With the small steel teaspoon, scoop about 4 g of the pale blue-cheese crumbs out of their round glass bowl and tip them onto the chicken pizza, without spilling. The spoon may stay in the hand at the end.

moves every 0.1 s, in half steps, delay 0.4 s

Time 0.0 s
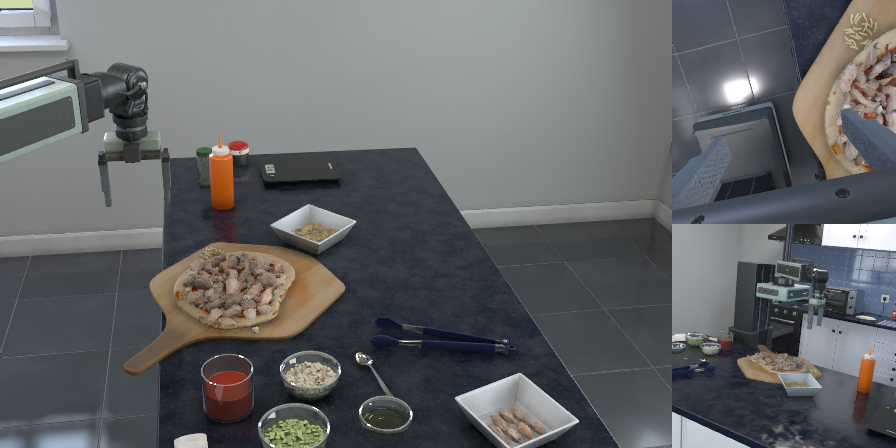C527 R399695645500600500599500516110e386628625

hold
R507500500500504500500
R518500497499512503494
R538500495502526506500
R561500494501542509494
R587498488501556512500
R602498483500566514494
R611496474499570516500
R615496469499572516494
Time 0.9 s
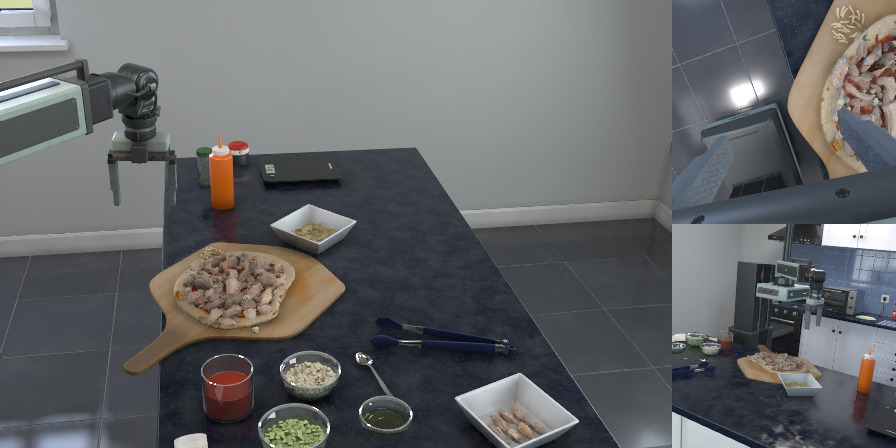C527 R404695645497600501600503503098e390628624

R617494462499574516500
R620494456500574517494
R618492449498572518500
R618492442498570518494
R618492435498568518500
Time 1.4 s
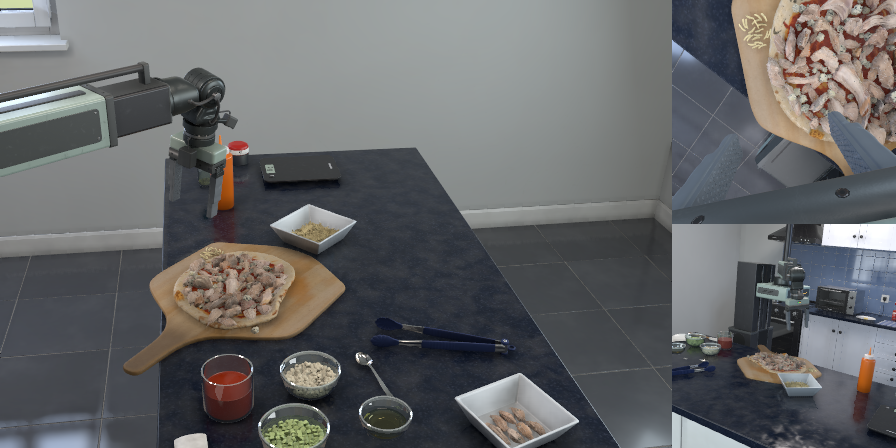C527 R432695639484599506582516445086e420628620

R613490428496568519494
R613490424496566519500
R608488420496564519494
R604488415496562519500
R601486410496560519494
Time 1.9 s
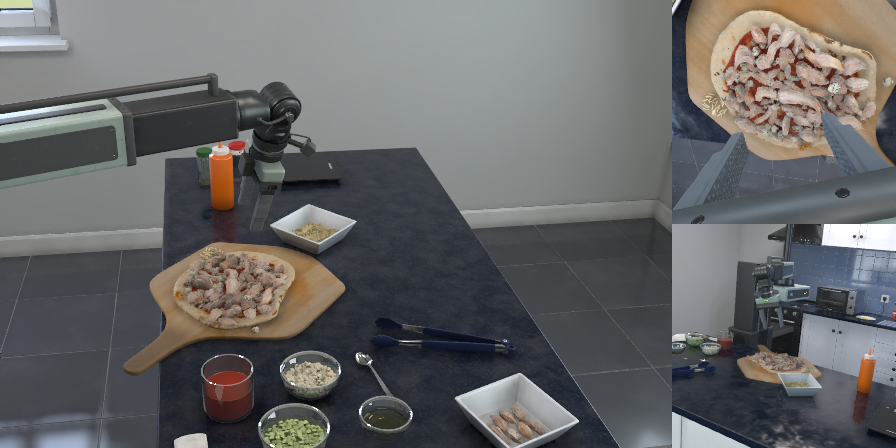C527 R460693626475595517535525410074e454628603

R596486404496560519500
R592486402499558520494
R587488398499556520500
R582488394500554522500
R578486392499552523500
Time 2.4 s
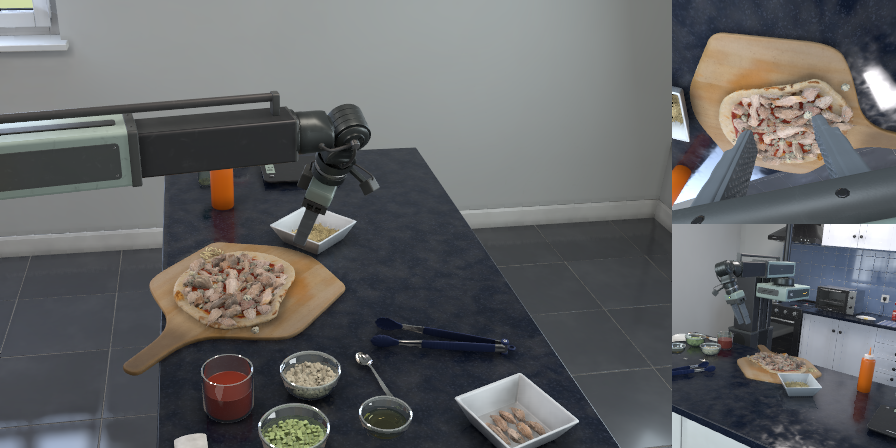C527 R488689605471591530476523406056e483628578

R575486387500552522500
R567486393499546520500
R555488401501540519500
R541492425500530514500
R526494450501522509500
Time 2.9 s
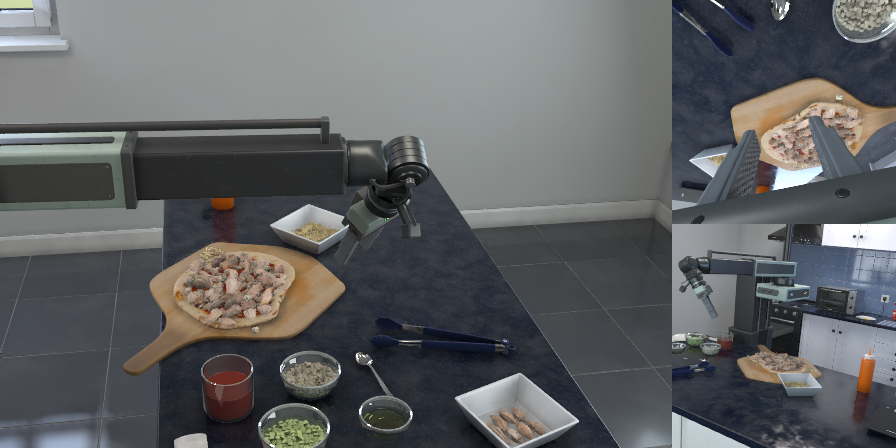C527 R510686578472585544430513430050e505628547

R513498474501512504500
hold
hold
hold
hold
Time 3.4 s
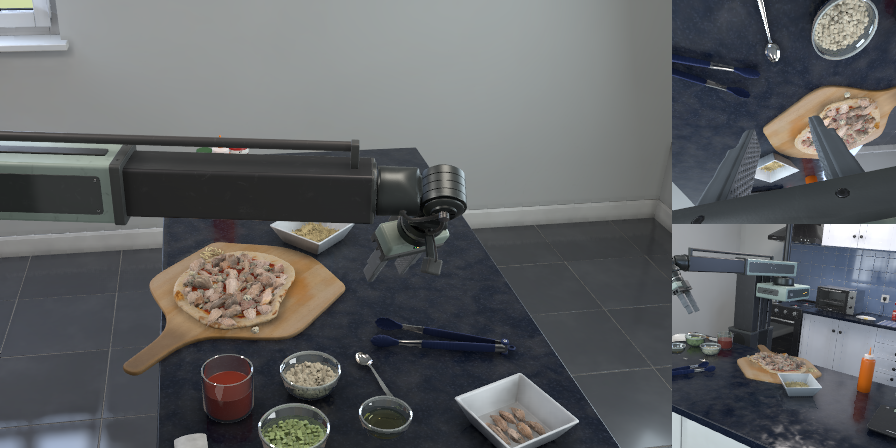C527 R524682555476581554409501458050e515628522

R500502500
R500510500e501510502
R500522500e501522502
R500534500e501536502
R500544500e499540503
R500554500e499546506
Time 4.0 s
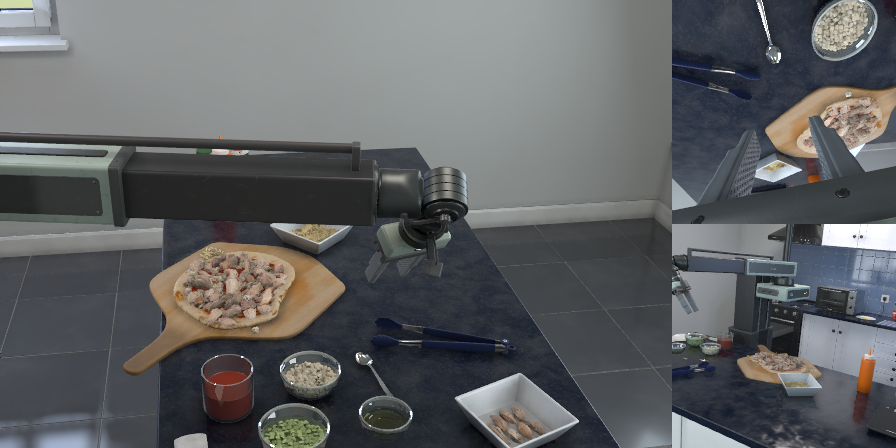C527 R524683554476581554409500459050e516629521

R500558500e498546508
R498556501e497546507
R498556501e499546506
R500554500e499546503
R500552500e503546501
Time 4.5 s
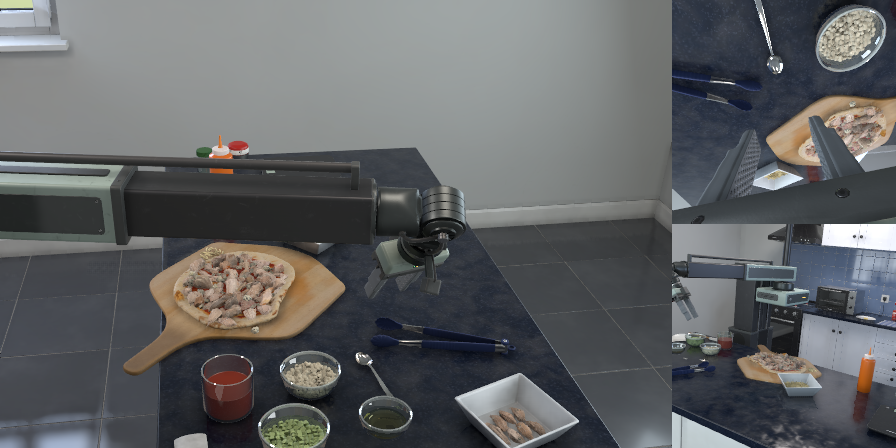C527 R524690554476581553409500459050e516637521

R500554500e501546502
R500554500e501546502
R500554500e501546502
R500554500e501546502
R500552500e501546502
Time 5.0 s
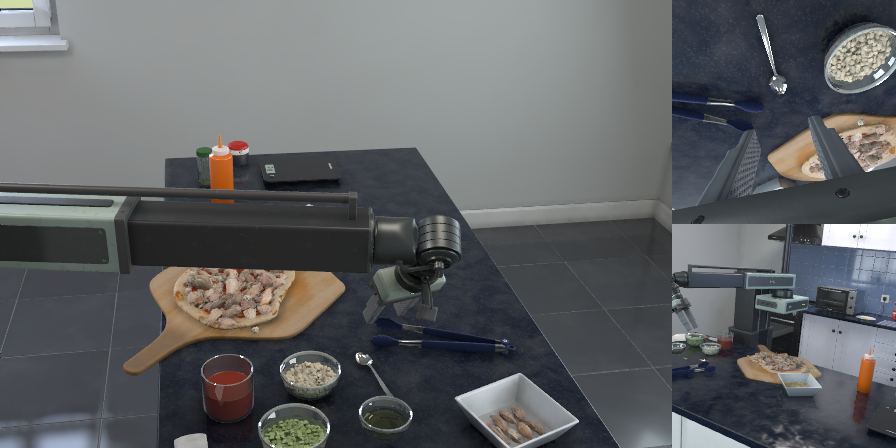C527 R524704554476582552409500459050e515650522

R500552500e503546501
R500554500e501546502
R500554500e501546502
R500552500e501546502
R500550500e503546501
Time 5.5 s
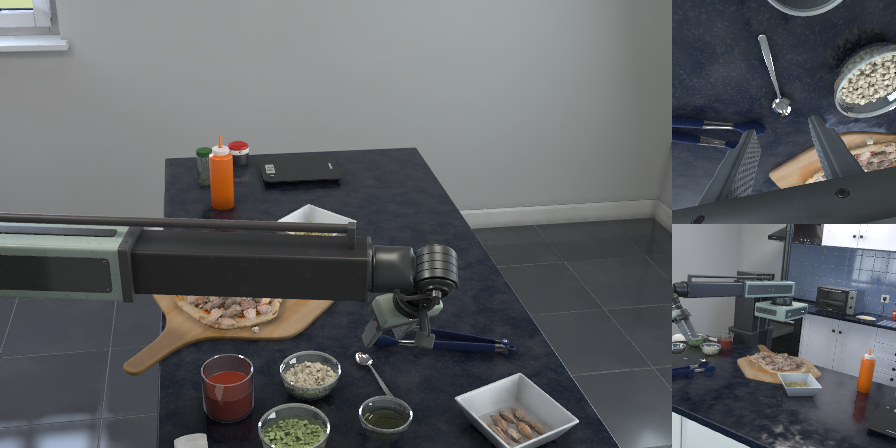C527 R524717554476582552409500459050e515662522

R500544500e505546497
R500532500e504538495
R500518500e503520498
hold
hold
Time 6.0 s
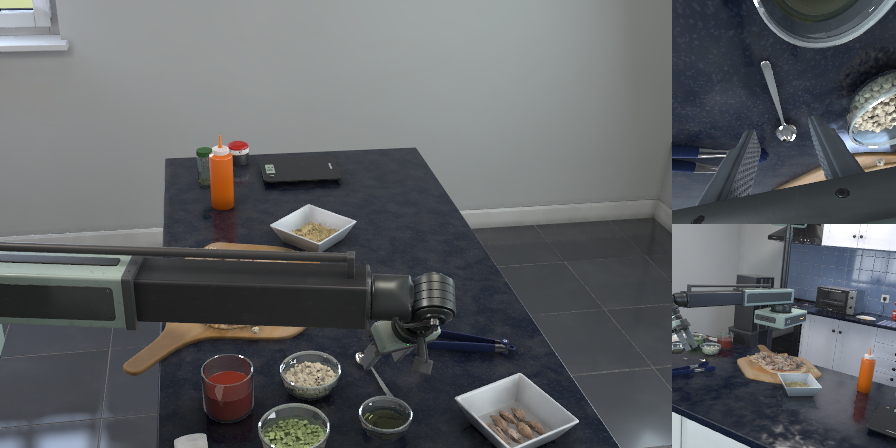C527 R524730554476582552409500459050e515675521

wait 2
R499502503500500500480
R499504506497500499466
R500506510494500499500
R499508513493500497500
R496512515491500494500
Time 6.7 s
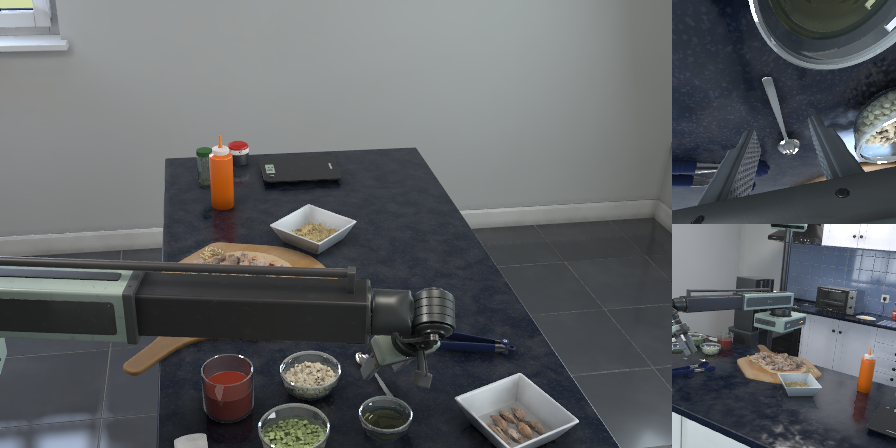C527 R524734554476581554409500459050e516680521

R496516515489500495500
R494516516488500494500
R496516515488500494500
R495514513489500495500
R497512509489500495500
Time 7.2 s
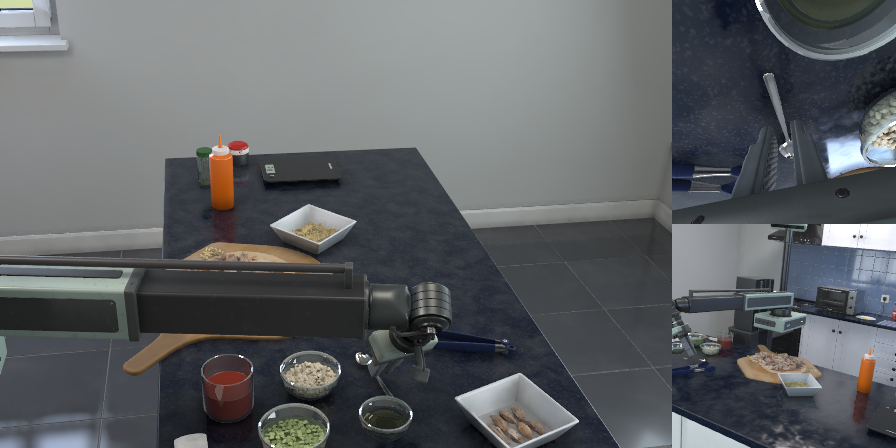C527 R524736556477583551409500459016e514680525

R498508504492500496500
R498504504
R499502503497500499500
hold
R500500500
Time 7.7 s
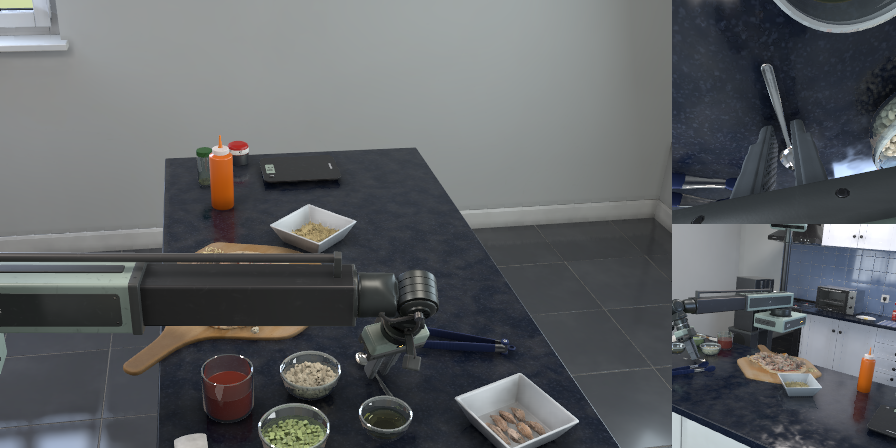C527 R522740560482589541409500459016e510680533

R500500500500500500484
hold
hold
hold
hold
hold
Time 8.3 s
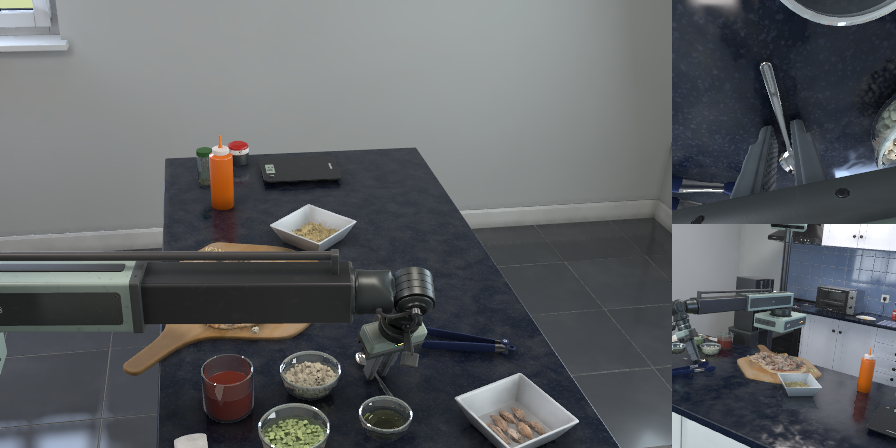C527 R522741561482590539409500458016e509680535

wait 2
R500496500
R500486500e499486498
R500470500e499470498
R500454500e502460496
R500442500e504454492
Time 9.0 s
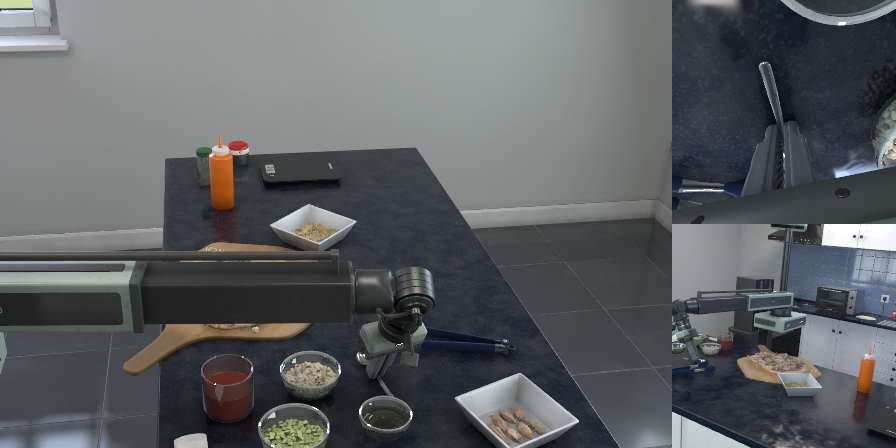C527 R522741561482590539409500459005e509680535

R500438500e504452492
R500442500e501454494
R500444500e501454497
R500444500e499454498
R500446500e500454500
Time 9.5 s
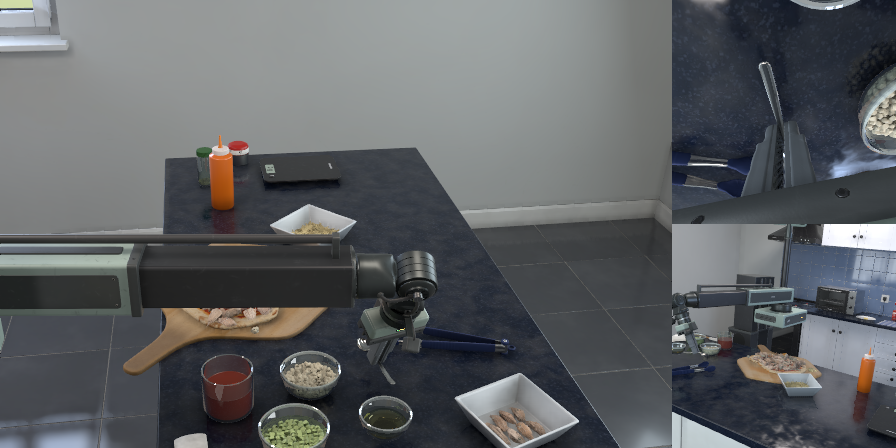C527 R522731561482590540409500459005e510672535

R498446501e498454501
R498454501e496454505
R500468500e496464505
hold
hold
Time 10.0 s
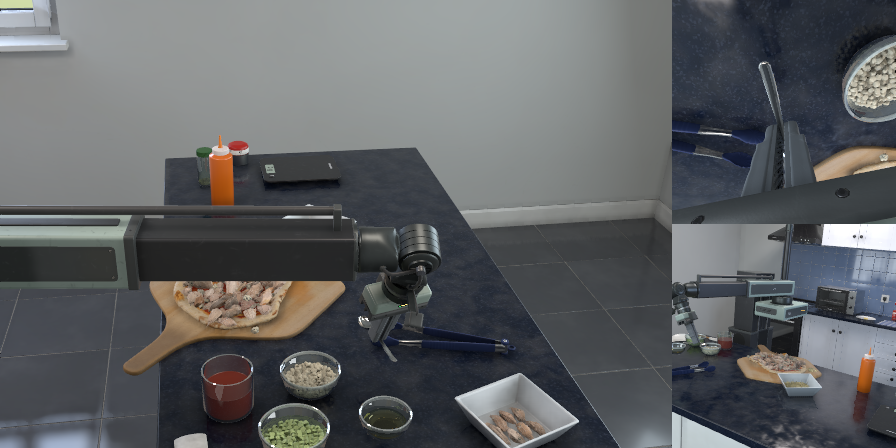C527 R522719561482590540409500458005e510660534

hold
hold
R493504497494500499500
R484512494486502497500
R471522486474502494500
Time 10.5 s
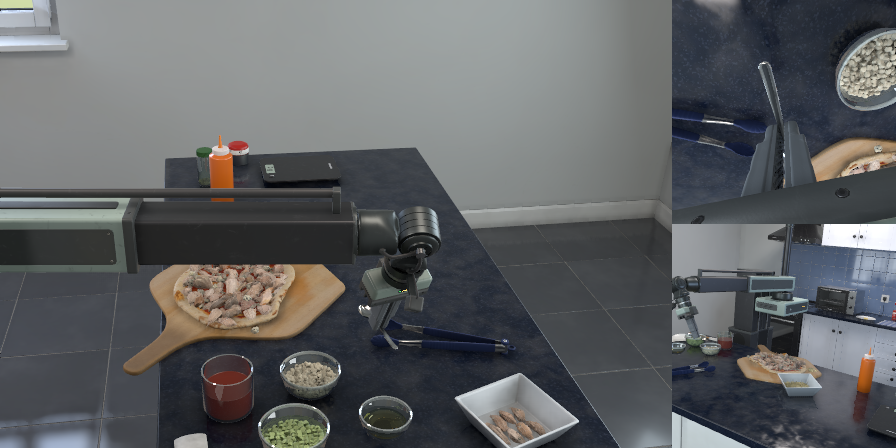C527 R522713561482590539409500458005e509653535

R460526477462502490500
R455524470456502489500
R456516465455500488500
R459508462455500485500
R464500462457500484500
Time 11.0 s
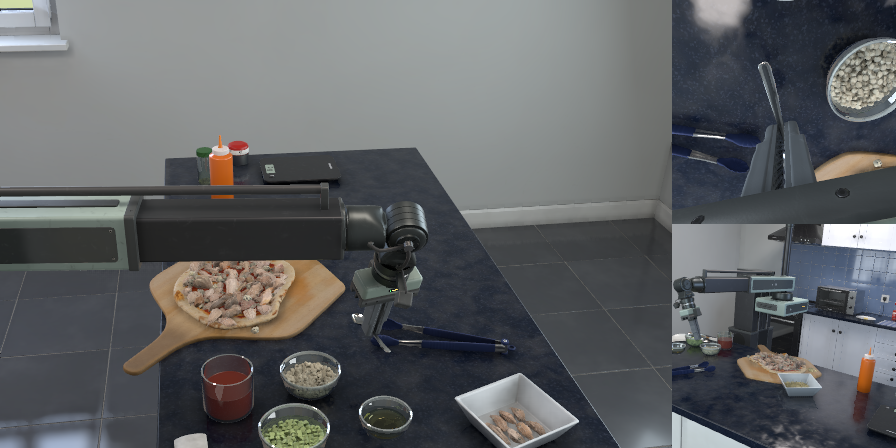C527 R518717558485595527409497460005e505653539

R467490462457498481500
R468482461459496480500
R471474462459496480500
R473466465461496479500
R476458466460496477500
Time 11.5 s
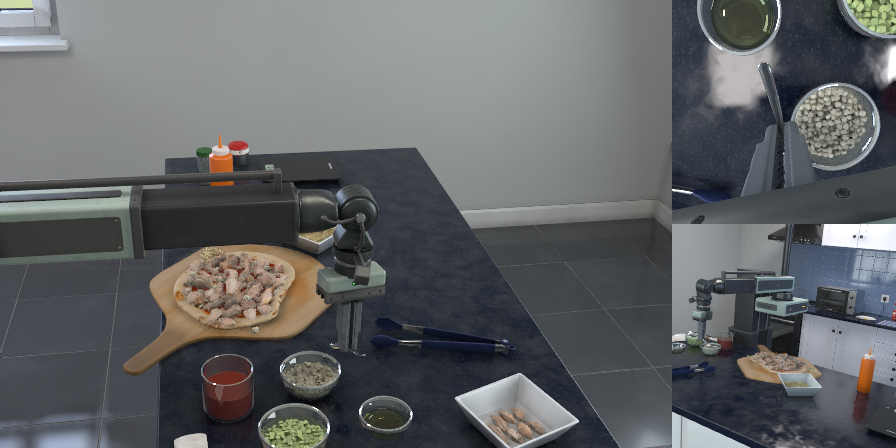C527 R508720550497600492408494462005e486653553

R477452470462494477500
R482458478470494482500
R489472488482496488500
R497486495
hold
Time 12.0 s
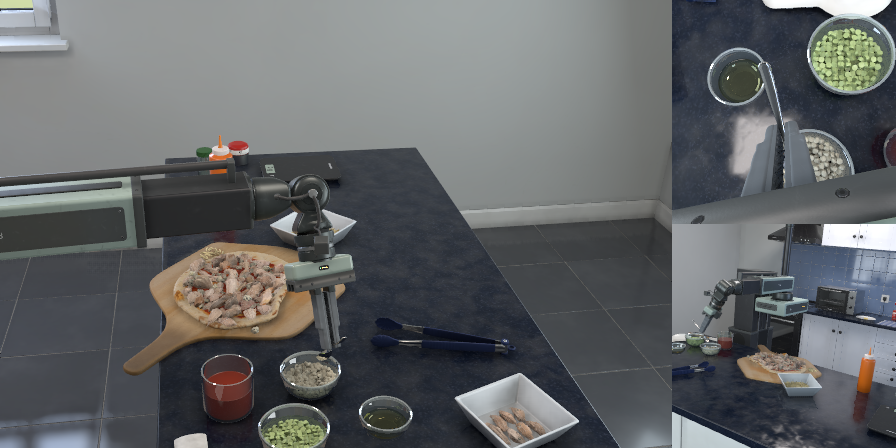C527 R500711540518587455408499460005e466653564

R500498500500500500500
hold
hold
R500500500500500500500
R500510500e500510500
R500526500e500526500
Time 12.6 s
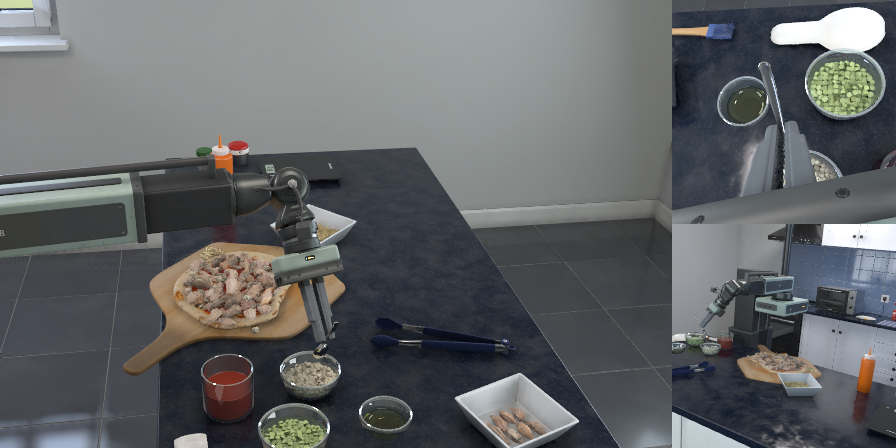C527 R499707537526580446409501458005e457653567

R500542500e502540499
R500548500e502546499
R500546500e500546500
R500532500e500532500
hold
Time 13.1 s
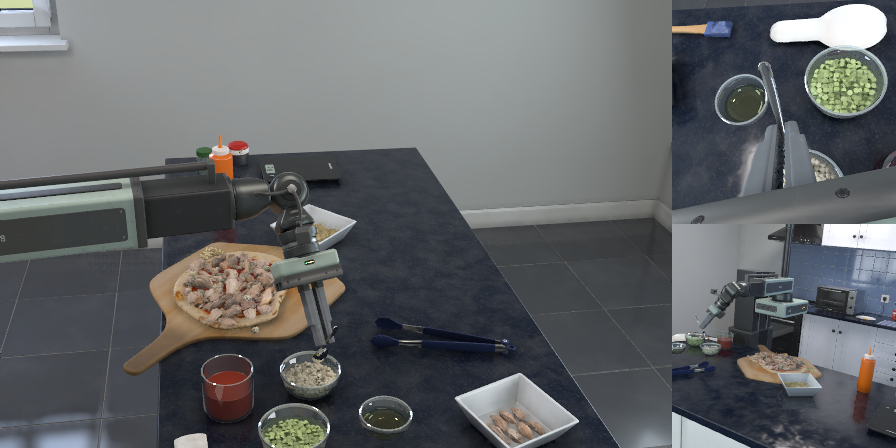C527 R499709537526580446410501457005e457655567

hold
hold
hold
R498514504508500504500
R497526507518500509500
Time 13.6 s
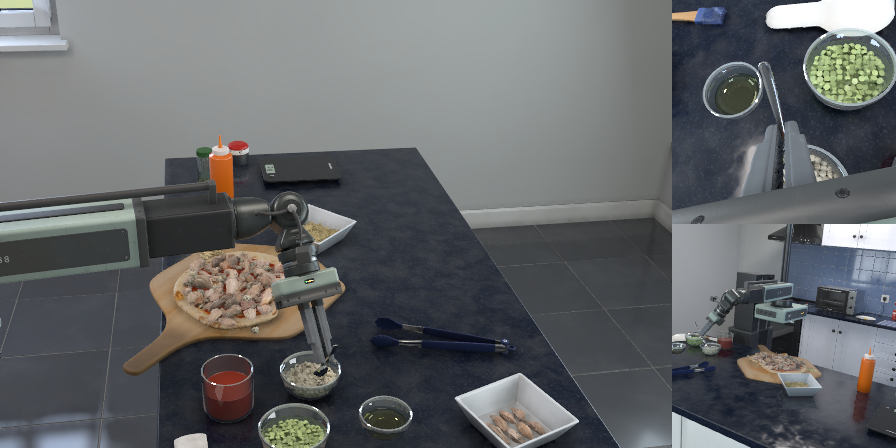C527 R499718537526580446410501457005e457664567

R497536509525500512500
R494536512528500512500
R491534516531500513500
R491530518532500514500
R493526517532500514500
R494522516529500514500
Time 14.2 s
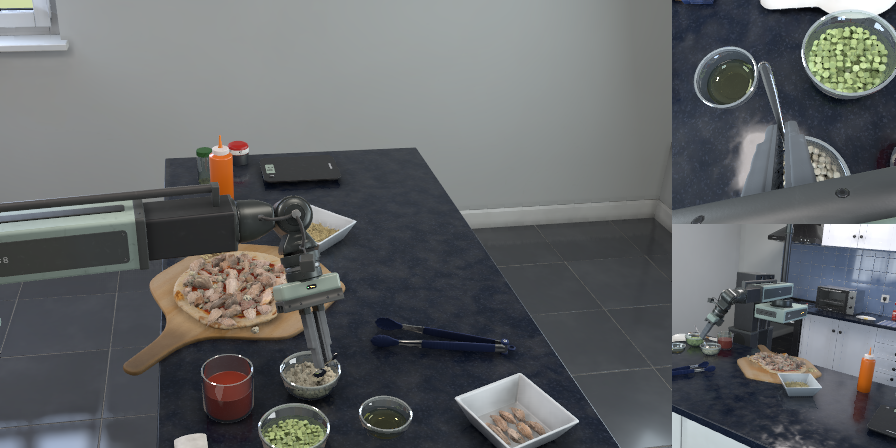C527 R498722538522587455409501458005e459664563

R495516511529500514500
R496512505532500514500
R498508504532500514500
R498502504532500514500
R498498504532500514500
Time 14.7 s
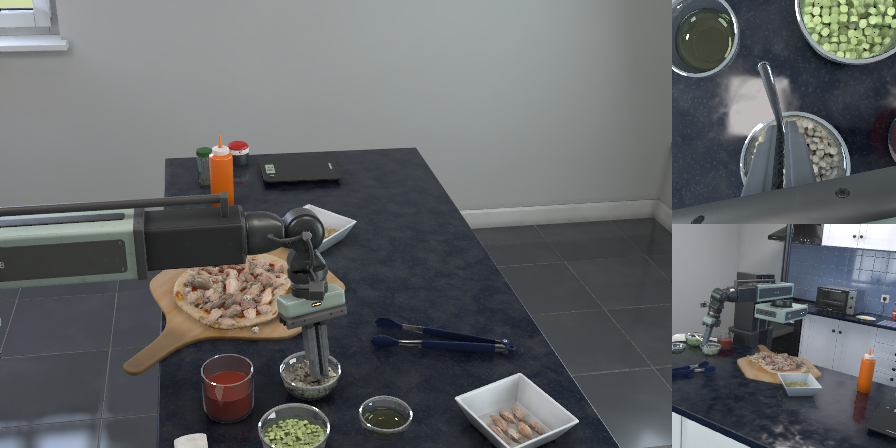C527 R496729543511597480409501458005e465664553

R498492504532500514500
R500488500532500514500
R502484499529500514500
R501482497528500512500
R502480496525500512500
